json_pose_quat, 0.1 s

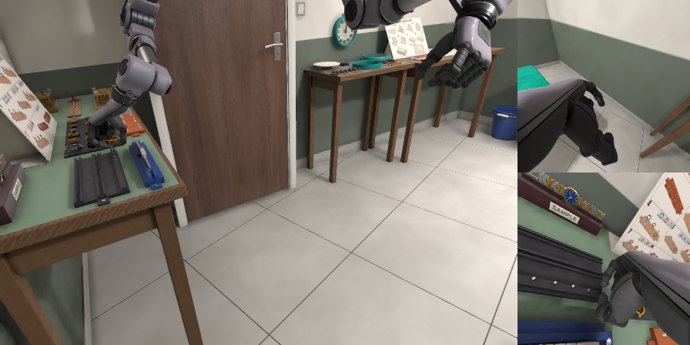R 178 -524 884, 0 -3 -100, -20 -98 3, 4, tips 15 33 108, 22 60 109, 5 44 74, -11 40 66, -27 38 59. L 607 107 1056, -28 -57 -77, -93 35 7, 32, tips 15 -14 109, 24 -79 111, 5 -43 74, -11 -40 66, -27 -38 59. Base. Camera 1064 -370 1197, -85 26 -47, 32 94 -6
{"right": {"position": [0.178, -0.524, 0.884], "rotation": [0.015, 0.995, -0.101, 0.004], "gripper": 0.004, "thumb": [0.015, 0.033, 0.108], "index": [0.022, 0.060, 0.109], "middle": [0.005, 0.044, 0.074], "ring": [-0.011, 0.040, 0.066], "little": [-0.027, 0.038, 0.059]}, "left": {"position": [0.607, 0.107, 1.056], "rotation": [0.296, 0.544, -0.768, 0.162], "gripper": 0.032, "thumb": [0.015, -0.014, 0.109], "index": [0.024, -0.079, 0.111], "middle": [0.005, -0.043, 0.074], "ring": [-0.011, -0.040, 0.066], "little": [-0.027, -0.038, 0.059]}, "base": [0.000, 0.000, 0.000]}

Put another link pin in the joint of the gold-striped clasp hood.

{"right": {"rotation": [0.014, 0.995, -0.101, 0.004], "gripper": 0.001, "thumb": [0.015, 0.036, 0.108], "index": [0.022, 0.057, 0.109]}, "left": {"position": [0.608, 0.107, 1.056], "index": [0.023, -0.079, 0.110]}}
